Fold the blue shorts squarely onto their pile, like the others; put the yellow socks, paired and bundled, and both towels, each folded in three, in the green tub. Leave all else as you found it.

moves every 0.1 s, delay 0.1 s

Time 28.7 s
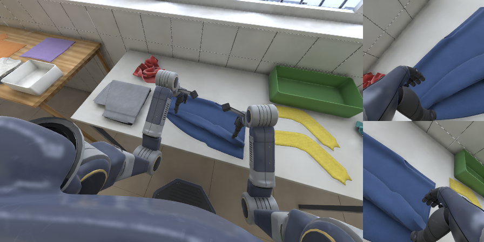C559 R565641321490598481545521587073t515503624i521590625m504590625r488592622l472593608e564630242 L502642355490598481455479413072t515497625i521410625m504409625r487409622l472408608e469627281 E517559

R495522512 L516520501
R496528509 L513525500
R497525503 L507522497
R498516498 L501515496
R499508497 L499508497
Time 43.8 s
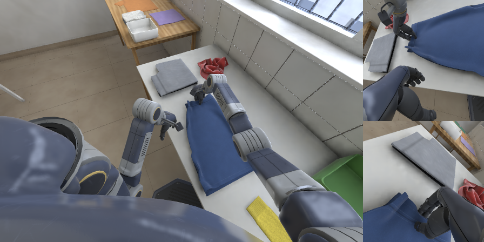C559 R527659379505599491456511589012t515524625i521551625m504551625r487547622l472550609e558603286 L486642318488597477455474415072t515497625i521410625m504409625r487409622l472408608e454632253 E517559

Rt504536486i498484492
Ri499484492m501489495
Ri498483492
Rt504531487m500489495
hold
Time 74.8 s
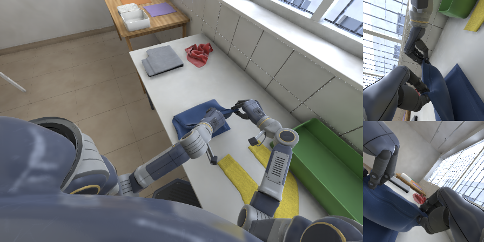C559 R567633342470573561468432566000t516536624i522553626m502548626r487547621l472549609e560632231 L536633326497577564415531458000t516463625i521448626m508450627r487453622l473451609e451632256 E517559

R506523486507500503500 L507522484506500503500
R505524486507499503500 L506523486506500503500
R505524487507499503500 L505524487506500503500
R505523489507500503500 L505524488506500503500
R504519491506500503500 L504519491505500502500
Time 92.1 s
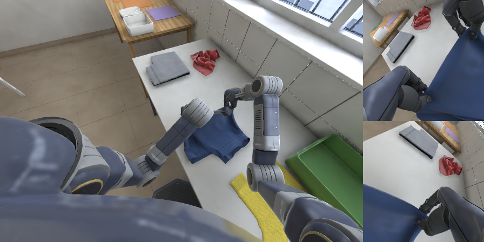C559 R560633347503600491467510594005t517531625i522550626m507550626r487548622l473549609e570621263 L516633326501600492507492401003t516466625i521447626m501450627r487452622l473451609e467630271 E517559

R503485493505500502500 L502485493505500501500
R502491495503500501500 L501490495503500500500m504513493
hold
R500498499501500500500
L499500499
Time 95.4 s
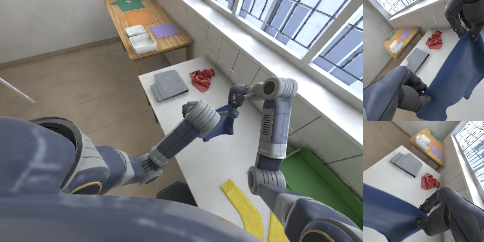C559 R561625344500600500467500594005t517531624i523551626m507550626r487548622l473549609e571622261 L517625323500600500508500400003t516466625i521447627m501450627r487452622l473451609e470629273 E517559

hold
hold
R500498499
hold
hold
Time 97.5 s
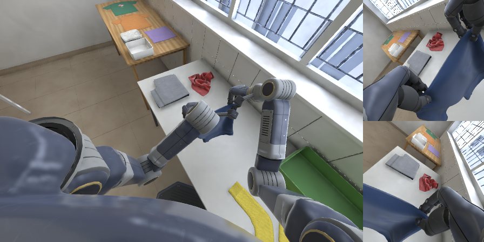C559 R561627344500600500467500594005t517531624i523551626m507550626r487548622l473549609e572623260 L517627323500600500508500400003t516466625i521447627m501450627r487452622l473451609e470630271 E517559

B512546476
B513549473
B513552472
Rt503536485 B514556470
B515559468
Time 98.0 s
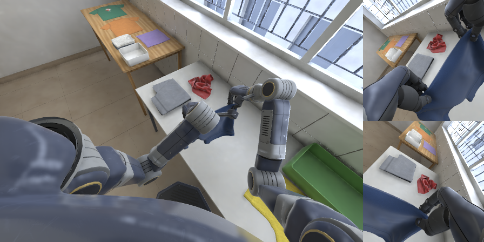C559 R561627344500600500467500594005t516531624i523551626m507550626r487548622l473549609e573623259 L517627323500600500508500400002t516466625i521447627m501450627r487452622l473451609e471630270 E517559

B516561467
B517564466
B518566465
Ri496479490 B518567464
B518568463
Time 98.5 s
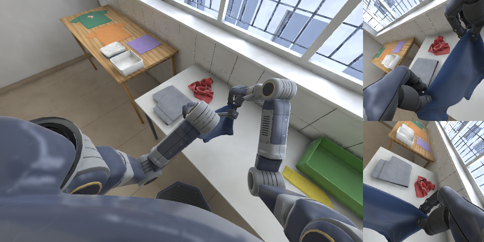C559 R561627344500600500467500594005t516531625i523551626m507551627r487549622l473549609e574623260 L517627323500600500508500400002t517466625i521446627m501450627r487452622l473451609e472630270 E517559

B518570463
B518571462
B519570462
B519570462
B519570463
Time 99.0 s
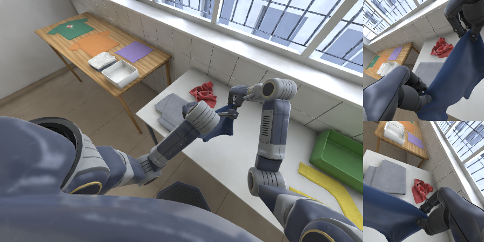C559 R561627344500600500467500594005t516531625i522551626m507551627r487549622l473549609e574623260 L518626323501600500508500400002t517466625i521446627m501450627r487453621l473451609e472630270 E517559

B518569463
B518568463
B517567464
B517565465
B516563467
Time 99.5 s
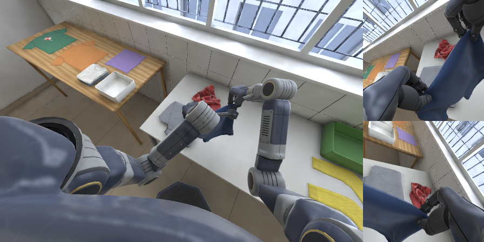C559 R561627344500600500467500594005t515531625i522551626m507551627r487549622l473549609e574623259 L518626323500600500508500400002t518465625i521446627m501450627r487453621l473451609e472630270 E517559

B516560468
B515557469
B514554471
B513551473
B512548474
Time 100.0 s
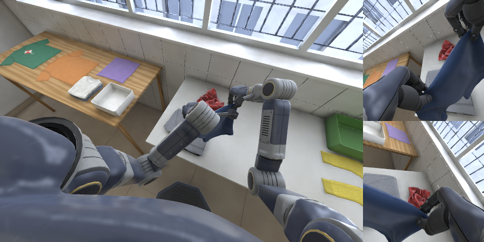C559 R561627344500600500467500594005t515531625i522551626m507551627r487549622l473549609e573623259 L518627323501600500508500400002t518465625i521446627m501450627r487453621l473451609e472630270 E517559

B511544476
B510540479
B509535481
B507531483
B506527486
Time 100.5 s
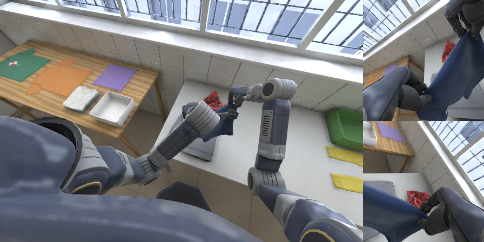C559 R561627344500600500467500594005t515531625i522551626m507551627r487549622l473549609e573623259 L518627323501600500508500400002t519465625i521446627m501450627r487453621l473451609e471630271 E517559

B505522489
B504517491
B503512493
B502507496
hold
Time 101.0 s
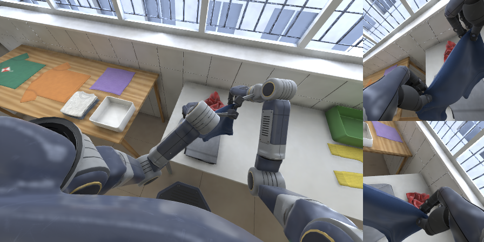C559 R561627344500600500467500594005t515531625i522551626m507551627r487549622l473549609e572623260 L518627323501600500508500400002t519465625i521446627m501450627r487453621l473451609e470630271 E517559

hold
hold
hold
hold
hold
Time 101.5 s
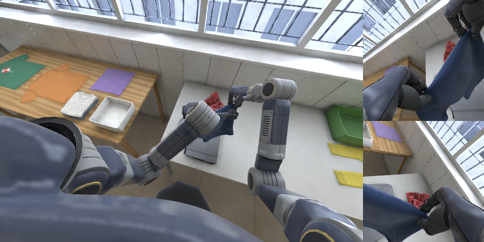C559 R561627344500600500467500594005t515531625i522551626m507551627r487549622l473549609e570623260 L517626323500600500508500400002t519465625i521446627m501450627r487453621l473451609e469630272 E517559

hold
hold
hold
hold
hold
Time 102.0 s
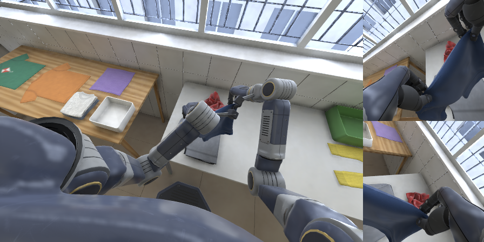C559 R561627344500600500467500594005t515531625i522551626m507551627r487549622l473549609e571623260 L517626323500600500508500400002t519465625i521446627m501450627r487453621l473451609e469630272 E517559

hold
hold
hold
hold
hold
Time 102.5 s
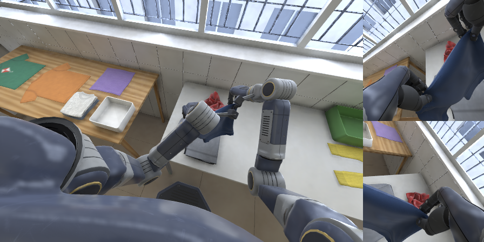C559 R561627344500600500467500594005t515531625i522551626m507551627r487549622l473549609e571623260 L517627323500600500508500400002t519465625i521446627m501450627r487453621l473451609e469630272 E517559

hold
hold
R499499498
R499499495500502500500 L497500498501502500500
R498499492501504500500 L495500498501504500500
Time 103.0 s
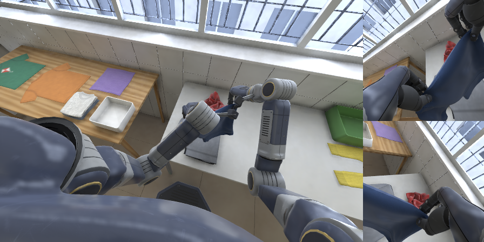C559 R561627344500600500467500594005t515531625i522551626m507551627r487549622l473549609e571623260 L517627323500600500507500400002t519465625i521446627m501450627r487453621l473451609e469630272 E517559

R497500488502506500500 L493500497501506500500
R497500485502508500500 L491500496502508500500
R496500484501509501500 L491500496502508500500
R496501483501509501500 L491501497502508500500
R496501483502508500500 L492501497502509500500
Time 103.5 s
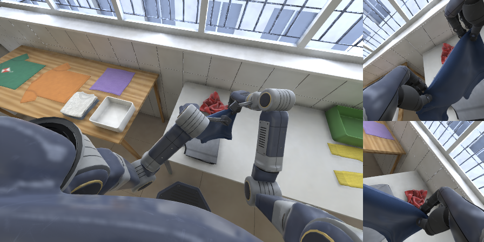C559 R560627337499600503480497598005t514532625i522551626m507551627r487549622l473549609e568626253 L514627322500600503494503400002t519465625i521446627m501450627r487453621l473451609e464631268 E517559

R496501484502508500500 L492501497502509500500
R496501483501509500500 L492501497502508500500
R495501482501509500500 L492501496502508499500t500465483
R494501482502508500500 L491502495502509499500
R494502482502508500500 L491502495502509499500
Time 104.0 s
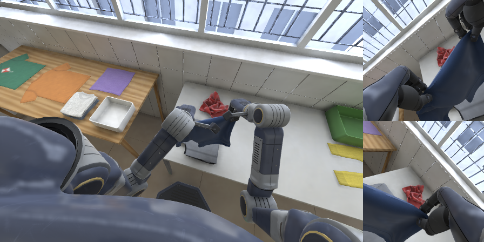C559 R557628328500600507497493600005t514532625i522551626m507551627r487549622l473549609e563630243 L510628321502600506478506403001t520464625i521445627m501450627r487453621l473451609e457632261 E517559

R494502482501509500500 L492502495502508500500
R495502482501509500500 L493502496502508500500
R495503482502508500500 L494503497502509499500
R495504483502508499500 L494503498502509499500
R494505483501509499500 L494504499501508499500
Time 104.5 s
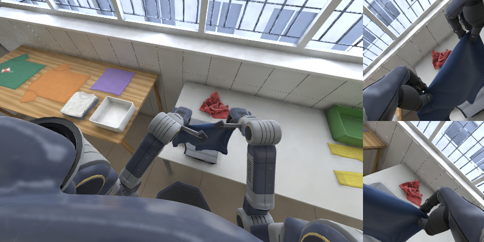C559 R555630319501599510513490599005t513532624i522551626m507551627r487549622l473549609e559632231 L506630319504600509462510408001t521464625i521445627m501450627r487453621l473451609e450632252 E517559

R494505484501509500500 L495505500501508499500
R494506485501509500500 L495506500502509499500
R494507485501509499500 L495507500502509499500
R493508485501508499500 L495508500501508500500
R494508486501508500500 L496508499501508500500
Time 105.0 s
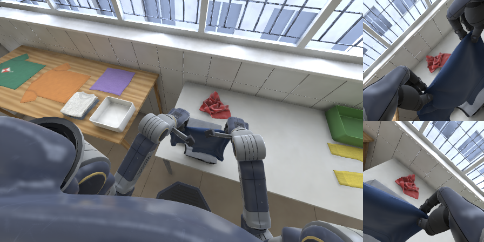C559 R551634311504599512529487595005t513532624i522551626m507552627r487549622l473549609e556632220 L504634320507599511448513416001t522464625i521445627m502451627r487453621l473451609e446631244 E517559

R495507490501507500500 L497506499501507499500
R497504493501505500500t506535485 L498504500501504499500
R498502496 L499502500500502500500
R500500498 L499500499500501500500
hold
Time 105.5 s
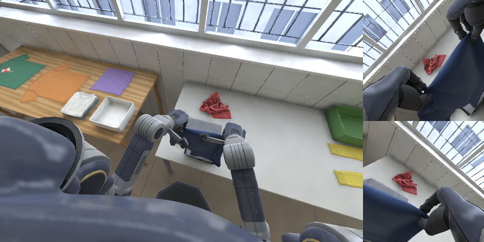C559 R550636308505599513537486592005t513532624i522551626m507552627r486550622l473549609e556631213 L503637321508599511440514421001t522464625i521445627m502451627r487453621l473451609e445630241 E517559

hold
hold
hold
hold
hold
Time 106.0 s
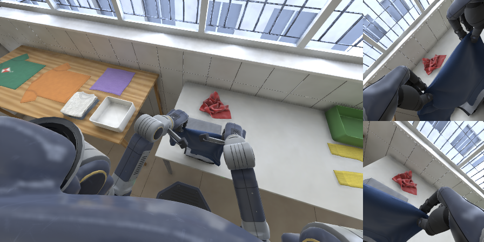C559 R550637308505599513537486592005t513532624i522551626m507552627r486550622l473549609e556631213 L503637320509599511440514421001t522464625i521445627m502451627r487453621l473451609e445630241 E517559

hold
hold
hold
hold
hold
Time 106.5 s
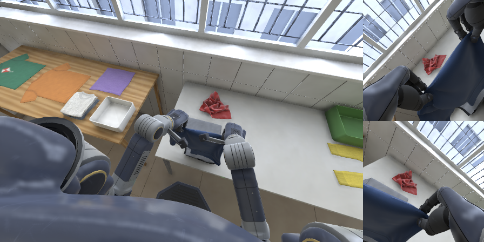C559 R550637308505599513537486592005t513532624i522551626m507552627r486550622l473549609e556631213 L503637320509599511440514421001t522464625i521445627m502451627r487453621l473451609e445630241 E517559

hold
hold
hold
hold
hold
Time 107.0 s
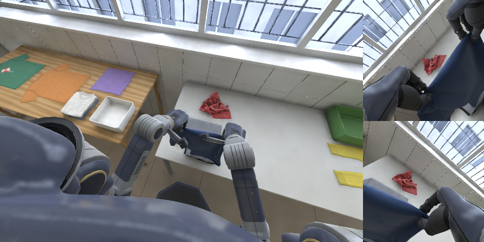C559 R550637308505599513537486592005t513532624i522551626m507552627r486550622l473549609e556631213 L503637320509599511440514421001t522464625i521445627m502451627r487453621l473451609e445630241 E517559

hold
hold
hold
hold
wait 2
R500504498 L500505499
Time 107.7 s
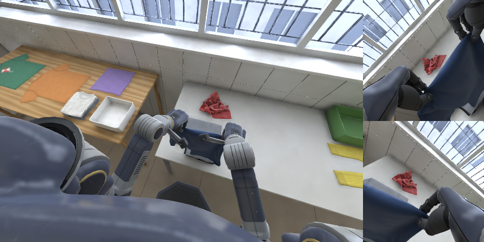C559 R550637308505599513537486592005t513532624i522551626m507552627r486550622l473549609e556631213 L503637320509599511440514421001t522464625i521445627m502451627r487453621l473451609e445630241 E517559

R500511499499500500500 L500511499499500501500
R501517499498501500500 L501516499
R501520500498501501500 L501520501499501501500
R501522501498501501500 L501522502498501501500
R501523502498501501500 L501523503498501501500
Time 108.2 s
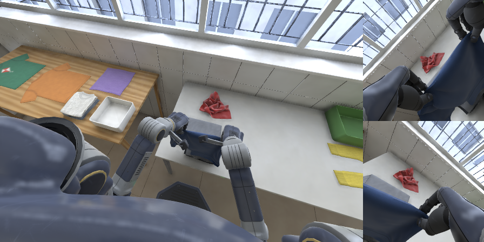C559 R550644308504599511538488592005t513532624i522551626m507552627r486550622l473549609e555631210 L503644321507599509440512421001t522464625i521445627m502451627r487453621l473451609e444629239 E517559

R501523503498501501500 L501523504498501502500
R502523503497501501500 L501522506498501502500
R502520505497501501500 L502520508498501502500
R503516508497501501500 L503517510498501502500
R504513513497501501500 L504513514498500502500
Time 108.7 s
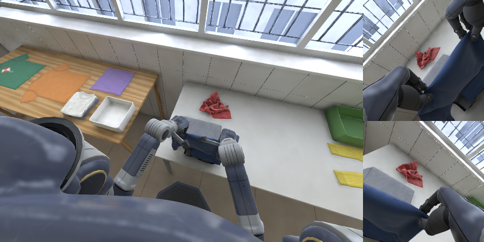C559 R551656310503600506540494592005t513532624i522551626m507552627r486550622l473549609e554631210 L504656324504600505438506422001t522464625i521445627m502451626r487453621l473451609e445630240 E517559

R505510518498500501500 L505510518498500502500
R506509521498500502500 L506508521498500502500
R507509522497500502500 L506508522498500502500
R507509521497500501500 L505509521497500502500
R506510519498500501500 L505511519497500502500
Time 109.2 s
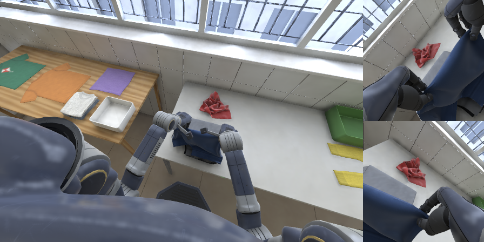C559 R553663320500600500540500592005t513532624i522551626m507552627r486550622l473549609e556632221 L507663334500600500437500422001t522464625i521445627m502451626r487453621l473451609e452632251 E517559

R505511518498500501500 L505511519498500502500
R505511518497500501500 L505511518498500502500
R506512518497500501500 L505512518498500502500
R506513518497500501500 L505513518498500502500
R505513517497500502500 L505514517498500502500
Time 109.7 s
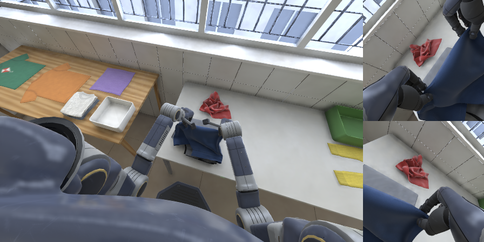C559 R556669331498600494540506591005t513532624i522551626m507552627r486550622l473549609e559632233 L510669345496600495437493422001t522464625i521445627m502451626r487453621l473451609e458632262 E517559

R505514516497500502500 L504514517498500502500
R505515516497500501500 L504515516498500502500
R504515516497500501500 L504515516497500503500
R504515515497500502500 L504516515497500503500
R505516515497500502500 L504516515498500503500
